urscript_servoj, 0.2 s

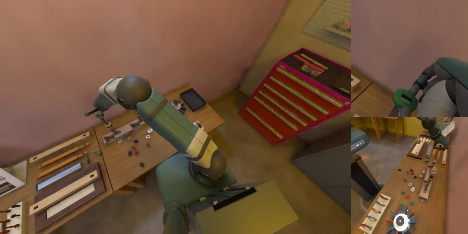R joints -39 49 85 6 29, 578 466 307, -9 30 -95, 96 29 0, 13, tips 18 27 106, 17 65 108, 6 43 69. Torso joints 780. Base. Camera 5 151 978, 51 -18 -84, -33 -94 0
servoj([-0.6892, 0.8514, 1.4841, 0.0996, 0.4980])
rq_move(222)
set_thumb([0.018, 0.027, 0.106])
set_index([0.017, 0.065, 0.108])
set_middle([0.006, 0.043, 0.069])
set_torso([0.780])
set_base([0.000, 0.000, 0.0000])

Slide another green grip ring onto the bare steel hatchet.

servoj([-0.6913, 0.8579, 1.4825, 0.0946, 0.4999])
rq_move(228)
set_thumb([0.017, 0.028, 0.106])
set_index([0.018, 0.062, 0.107])
set_base([0.000, 0.000, -0.0001])
